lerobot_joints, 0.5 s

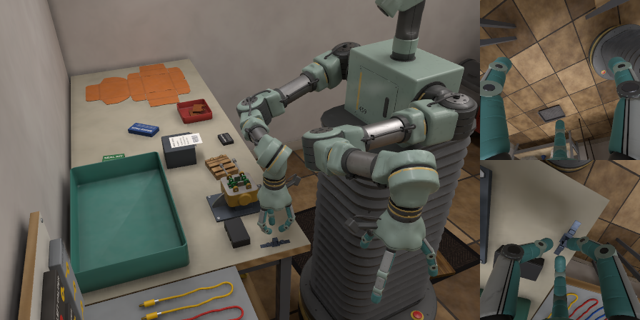R joints 75 2 -81 84 -146 118 143, 486 82 55, 0 0 -100, 22 98 0, 25, tips 0 -20 147, 18 10 147, -17 10 146. L joints 88 -9 69 105 31 142 119, 426 458 218, 0 0 -100, 0 -100 0, 142, tips 0 82 147, 71 -41 147, -71 -41 147. Torso joints 341. Base. Camera 942 894 903, -34 -76 -55, -90 43 -4
{"right_j1.pos": 75.0, "right_j2.pos": 1.6, "right_j3.pos": -81.1, "right_j4.pos": 83.6, "right_j5.pos": -146.0, "right_j6.pos": 117.6, "right_j7.pos": 143.1, "right_grip.pos": 17, "right_thumb_x.pos": 0.0, "right_thumb_y.pos": -20.4, "right_thumb_z.pos": 146.7, "right_index_x.pos": 17.5, "right_index_y.pos": 10.1, "right_index_z.pos": 146.5, "right_middle_x.pos": -17.4, "right_middle_y.pos": 10.3, "right_middle_z.pos": 146.4, "left_j1.pos": 88.2, "left_j2.pos": -9.3, "left_j3.pos": 69.1, "left_j4.pos": 104.8, "left_j5.pos": 31.5, "left_j6.pos": 142.2, "left_j7.pos": 118.8, "left_grip.pos": 100, "left_thumb_x.pos": 0.0, "left_thumb_y.pos": 82.0, "left_thumb_z.pos": 146.6, "left_index_x.pos": 71.1, "left_index_y.pos": -41.0, "left_index_z.pos": 146.5, "left_middle_x.pos": -71.1, "left_middle_y.pos": -41.0, "left_middle_z.pos": 146.5, "t1.pos": 341.0, "forward.pos": 0.0, "left.pos": 0.0, "turn_left.pos": 0.0}

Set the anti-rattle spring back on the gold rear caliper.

{"right_j1.pos": 73.5, "right_j2.pos": 0.8, "right_j3.pos": -83.3, "right_j4.pos": 81.3, "right_j5.pos": -145.1, "right_j6.pos": 113.4, "right_j7.pos": 144.4, "right_grip.pos": 17, "right_thumb_x.pos": 0.0, "right_thumb_y.pos": -20.9, "right_thumb_z.pos": 146.7, "right_index_x.pos": 17.6, "right_index_y.pos": 10.2, "right_index_z.pos": 146.5, "right_middle_x.pos": -17.8, "right_middle_y.pos": 9.8, "right_middle_z.pos": 146.4, "left_j1.pos": 88.2, "left_j2.pos": -9.3, "left_j3.pos": 69.1, "left_j4.pos": 104.8, "left_j5.pos": 31.5, "left_j6.pos": 142.2, "left_j7.pos": 118.8, "left_grip.pos": 100, "left_thumb_x.pos": 0.0, "left_thumb_y.pos": 82.0, "left_thumb_z.pos": 146.6, "left_index_x.pos": 71.1, "left_index_y.pos": -41.0, "left_index_z.pos": 146.5, "left_middle_x.pos": -71.1, "left_middle_y.pos": -41.0, "left_middle_z.pos": 146.5, "t1.pos": 340.9, "forward.pos": 0.0, "left.pos": 0.0, "turn_left.pos": 0.0}
